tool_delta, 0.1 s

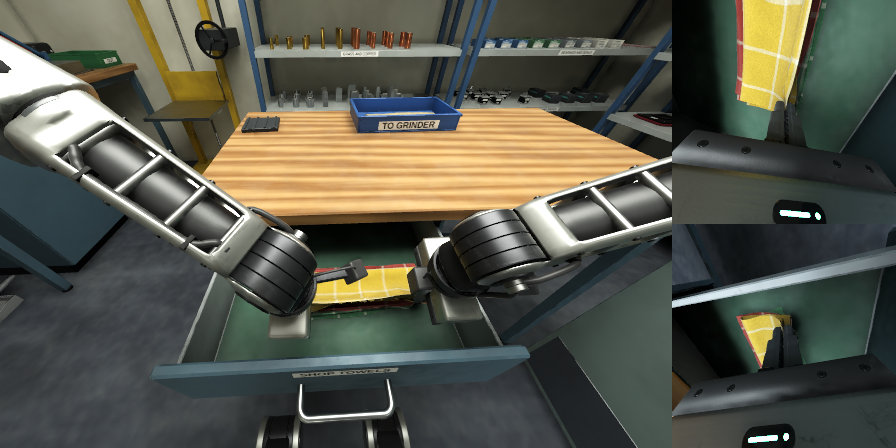R 150 365 206, -1 95 30, 6 30 -95, 3. L -60 368 191, -2 94 33, 2 33 -94, 3. Base. Head -3 43. Camera 1115, 0 68 73, 100 0 0

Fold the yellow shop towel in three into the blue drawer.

R500501500498500500516 L500501500498501499516 B500500500 E501500
